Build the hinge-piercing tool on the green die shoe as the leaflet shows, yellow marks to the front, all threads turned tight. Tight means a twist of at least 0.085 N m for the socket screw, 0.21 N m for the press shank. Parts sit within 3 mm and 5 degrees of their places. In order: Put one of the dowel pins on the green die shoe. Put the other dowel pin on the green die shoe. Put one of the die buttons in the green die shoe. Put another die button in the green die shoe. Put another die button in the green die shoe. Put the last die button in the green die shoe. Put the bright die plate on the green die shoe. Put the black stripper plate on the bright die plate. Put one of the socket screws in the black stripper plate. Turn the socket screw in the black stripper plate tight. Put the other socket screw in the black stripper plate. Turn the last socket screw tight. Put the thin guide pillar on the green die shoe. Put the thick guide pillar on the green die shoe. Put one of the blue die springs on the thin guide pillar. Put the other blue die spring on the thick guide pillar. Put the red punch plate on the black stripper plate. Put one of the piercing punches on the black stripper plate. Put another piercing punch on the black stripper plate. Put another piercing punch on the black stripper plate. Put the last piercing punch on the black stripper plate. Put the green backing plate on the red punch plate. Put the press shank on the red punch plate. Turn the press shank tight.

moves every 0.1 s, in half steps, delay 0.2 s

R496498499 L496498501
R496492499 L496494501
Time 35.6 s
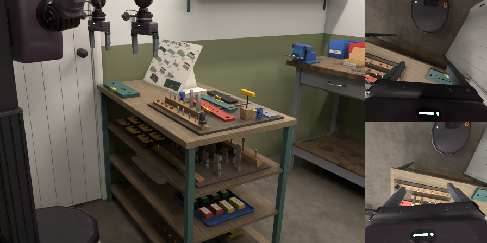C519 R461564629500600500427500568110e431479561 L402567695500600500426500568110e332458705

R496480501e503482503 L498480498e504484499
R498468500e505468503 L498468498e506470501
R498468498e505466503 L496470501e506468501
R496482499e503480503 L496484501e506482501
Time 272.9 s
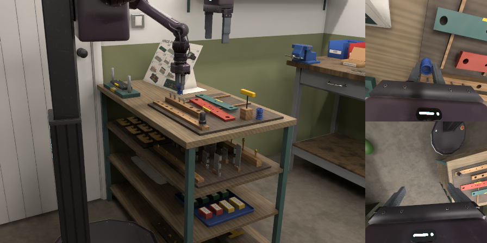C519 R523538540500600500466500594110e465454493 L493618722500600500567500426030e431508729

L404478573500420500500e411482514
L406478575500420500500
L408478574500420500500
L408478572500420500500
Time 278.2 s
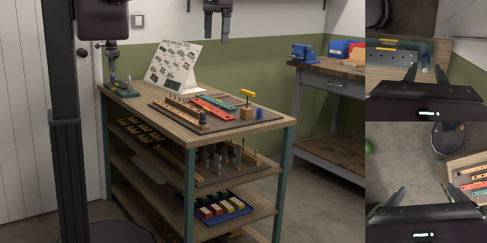C519 R523537540500600500466500594110e466454493 L396610801500600501450499587045e394506731

L454438471
L457458473
L471474480
L485486487
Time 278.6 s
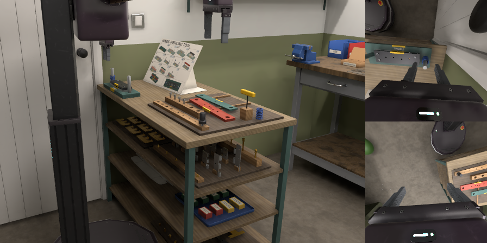C519 R523537540500600500466500594110e466454494 L387596795500600500450500587045e380497726

L495494495
hold
hold
hold
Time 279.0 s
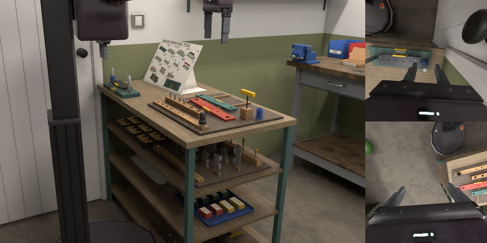C519 R523538540500600500466500594110e466454494 L386594794500600500450500587045e378496726

hold
L497496497
L497496497
L497498497
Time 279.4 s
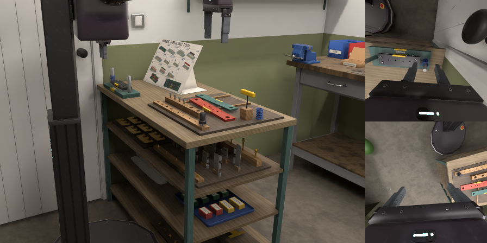C519 R523537540500600500466500594110e466454494 L385594794500600500450500587045e378496725

hold
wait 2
B500499497
B502497488
B503494475
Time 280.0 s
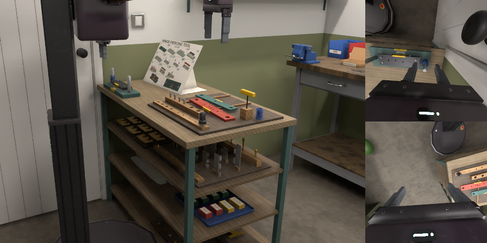C519 R523537540500600500467500594110e466454493 L386594794500600500450500587045e378496725

B504490462
B506487451
B507484442
B507482434
